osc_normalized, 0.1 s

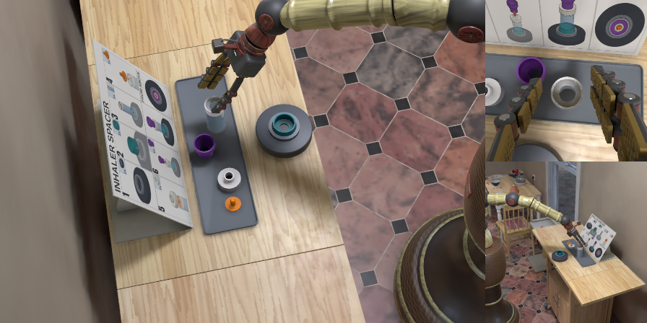R 837 -83 1048, 49 22 -84, 41 -91 0, 59. Camera 632 876 2612, 7 -45 -89, -100 -10 -3

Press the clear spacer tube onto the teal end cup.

[0.002, -0.002, -0.072, 0.000, 0.000, 0.000, 0.10]
